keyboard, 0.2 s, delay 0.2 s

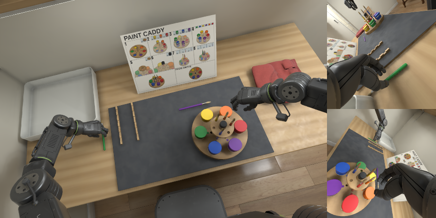R 223 683 288, 0 100 0, -95 0 30, 19, tips 12 23 104, 20 55 105, 5 55 106, -8 34 55, -18 33 50. L -375 863 251, 0 100 1, -98 0 -22, 19, tips 12 -23 104, 20 -55 106, 6 -55 106, -8 -34 56, -18 -33 50. Base. Camera 894, -8 91 40, 100 9 0

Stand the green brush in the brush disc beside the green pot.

R> x1 L> f5
